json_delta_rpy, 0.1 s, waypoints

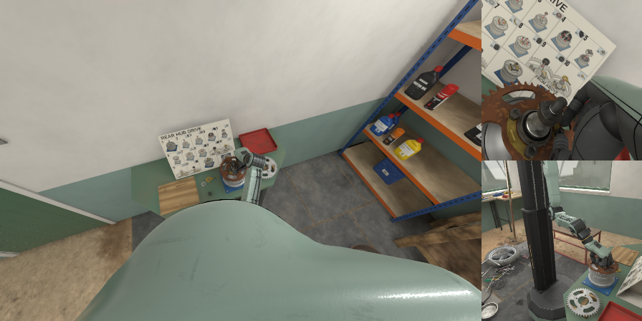R 597 -134 143, 7 2 -100, 99 15 7, 5, tips 22 39 128, 24 74 131, 8 52 87, -13 48 78. Base. Head -14 58. Camera 98 -17 993, 52 -13 -85, -24 -97 0

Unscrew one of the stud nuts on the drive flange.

{"arm": {"position": {"x": -1.6, "y": -1.1, "z": -1.8}, "rotation": {"roll": -0.5, "pitch": -0.5, "yaw": -17.5}, "thumb": {"thumb_x": 0.1, "thumb_y": -0.4, "thumb_z": 0.0}, "index": {"index_x": 0.0, "index_y": -0.1, "index_z": -0.1}, "middle": {"middle_x": 0.0, "middle_y": -0.8, "middle_z": 1.9}, "ring": {"ring_x": 0.0, "ring_y": 0.0, "ring_z": 0.7}}}
